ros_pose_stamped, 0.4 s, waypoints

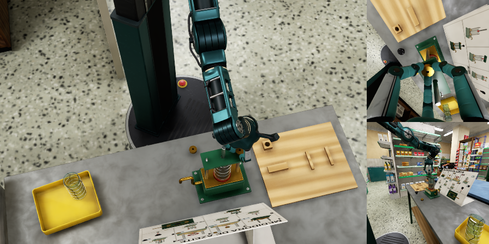R 414 -376 228, 0 0 -100, -29 -96 0, 21, tips 0 -18 152, 16 9 152, -17 10 152. Base. Camera 599 -1050 1668, -23 42 -88, 90 42 -4
pose: {position: {x: 0.4143, y: -0.3764, z: 0.2280}, orientation: {x: -0.989, y: 0.146, z: 0.001, w: 0.000}}
gripper: {position: 0.0212}
thumb: {thumb_x: 0.0000, thumb_y: -0.0185, thumb_z: 0.1523}
index: {index_x: 0.0164, index_y: 0.0095, index_z: 0.1522}
middle: {middle_x: -0.0168, middle_y: 0.0097, middle_z: 0.1521}
base: {forward: 0.0000, left: 0.0000, turn_left: 0.000}

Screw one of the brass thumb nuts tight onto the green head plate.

pose: {position: {x: 0.4153, y: -0.3768, z: 0.2279}, orientation: {x: -0.924, y: 0.383, z: -0.001, w: -0.002}}
gripper: {position: 0.0065}
thumb: {thumb_x: 0.0000, thumb_y: -0.0054, thumb_z: 0.1463}
index: {index_x: 0.0019, index_y: 0.0005, index_z: 0.1442}
middle: {middle_x: -0.0028, middle_y: -0.0003, middle_z: 0.1441}
